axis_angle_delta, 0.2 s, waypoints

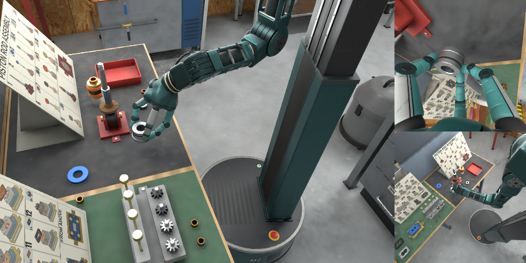R 426 204 931, 37 39 -84, -73 69 0, 32, tips 0 -56 153, 7 4 153, -7 4 152. Camera 340 833 1609, -6 -68 -73, -100 4 4

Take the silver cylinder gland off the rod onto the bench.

position: -0.5 0.5 -3.5; gripper: 1.7; thumb: 0.0 1.0 0.0; index: -0.4 -0.2 -0.2; middle: 0.5 -0.3 -0.3
